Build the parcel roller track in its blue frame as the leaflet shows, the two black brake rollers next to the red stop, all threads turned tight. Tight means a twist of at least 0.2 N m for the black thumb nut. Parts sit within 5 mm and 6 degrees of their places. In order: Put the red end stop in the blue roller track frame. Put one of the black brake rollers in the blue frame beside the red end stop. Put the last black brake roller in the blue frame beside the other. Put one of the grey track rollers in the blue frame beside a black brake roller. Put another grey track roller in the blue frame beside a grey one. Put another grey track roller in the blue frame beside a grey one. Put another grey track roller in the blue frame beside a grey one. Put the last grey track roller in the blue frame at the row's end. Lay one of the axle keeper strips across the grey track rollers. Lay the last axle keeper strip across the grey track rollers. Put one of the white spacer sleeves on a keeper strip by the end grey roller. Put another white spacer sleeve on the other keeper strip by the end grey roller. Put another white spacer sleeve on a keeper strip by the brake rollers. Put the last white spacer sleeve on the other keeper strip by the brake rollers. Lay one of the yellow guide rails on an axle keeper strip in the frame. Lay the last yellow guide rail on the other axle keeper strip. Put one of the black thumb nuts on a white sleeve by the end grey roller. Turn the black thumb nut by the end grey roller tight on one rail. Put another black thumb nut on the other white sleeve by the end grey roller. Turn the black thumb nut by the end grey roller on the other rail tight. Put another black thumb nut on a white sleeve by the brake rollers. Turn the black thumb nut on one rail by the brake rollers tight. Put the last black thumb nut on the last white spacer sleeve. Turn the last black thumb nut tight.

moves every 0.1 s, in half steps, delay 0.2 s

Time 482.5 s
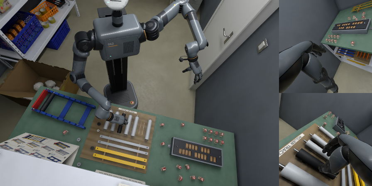C565 R489776314512599498597488477035t516521624i526573625m506573625r487540567e407737389 L614714383500600500433500574096t517513622i529394623m506393625r482393621e589649489

R498530499
R500538498500502498500
R500536498498502499500
R498534500
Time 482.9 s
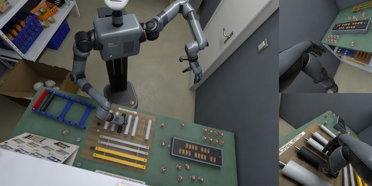C565 R489780314512599497597488477035t516521624i526573625m506573625r487540567e407738390 L614715383500600500433500574096t517513622i529394623m506393625r482393621e589649489

R498528500
R500516500
hold
hold
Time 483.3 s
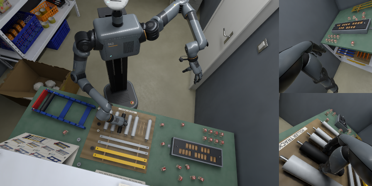C565 R489787314512599497596487476035t516521624i526573625m506573625r487540567e408738391 L614714383500600500433500574096t517513622i529394623m506393625r482393621e589649489

hold
Rt500505500i499494500m500495500
hold
Rt500505500i499494500m500495500
Rt500502499i500497499m500499499
Rt501508498i500495498m500496498r500500498
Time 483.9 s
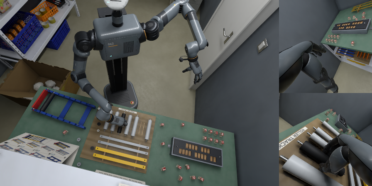C565 R489787314512599496596487476029t516524624i526570625m506570625r487540567e408738391 L614714383500600500433500574096t517513622i529394623m506393625r482393621e589649489

Rt502514497i499493498m500494498r500500497
R498492500t502516496i499492498m500493498
R498474500i499491498r500500497
R496448501m500493498r500500497
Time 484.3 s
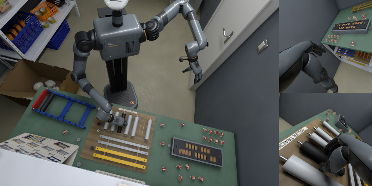C565 R489787314512599497596487476027t517525623i525569625m506569624r487540564e408738391 L614715383500600500433500574096t517513622i529394623m506393625r482393621e589649489

R490422502t501515496e487494497
R473410507500500502500r500500497e477490499
R450412514e463486507
R426430518503502503500
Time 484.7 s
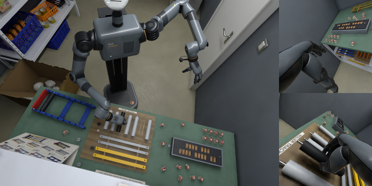C565 R487774314512599496596487476026t516526623i525568625m506568624r487540561e406737391 L614715383500600500433500574096t517513622i529394623m506393625r482393621e589649489

R407454524503502505500r500501498
R397476527
R395490527501502504500
R395496527503502505500r500501499
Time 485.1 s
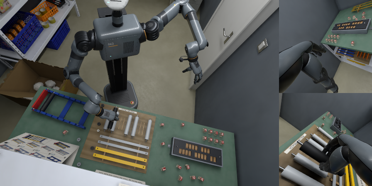C565 R471761319509600497596491475026t516526623i525568625m506568625r487541558e396734395 L614715383500600500433500574096t517513622i529394623m506393625r482393621e589650489

R394498528504502507500e458476555
R394500528
R394500528501502506500
R394500528501502506500
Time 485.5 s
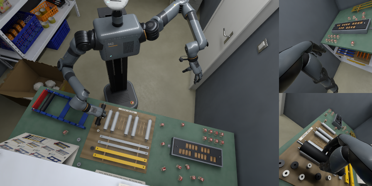C565 R448761325505600498596494473026t516526623i525568625m506568625r487542557e385729407 L614714383500600500433500574096t517513622i529394623m506393625r482393621e589649489

R394500528503502505500
R394500528503502505500
R394498528501502506500
R395498525501502506500e489480540
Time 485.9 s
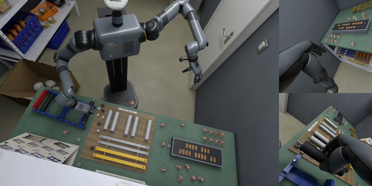C565 R425761331502600499596498472026t516526623i525568625m506568625r487542557e378723419 L614714383500600500433500574096t517513622i529394623m506393625r482393621e589649489

R394500528504502507500e491482533
R395500527504502507500
R395500527
R393498526501502506500
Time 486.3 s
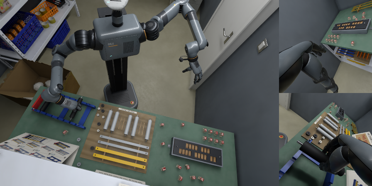C565 R402761337498600500596502471026t516526623i525568625m506568625r487542557e376718428 L614714383500600500433500574096t517513622i529394623m506393625r482393621e589649489

R394498528502502508500
R395498527501502506500
R395498527503502505500
R397504527503502505500
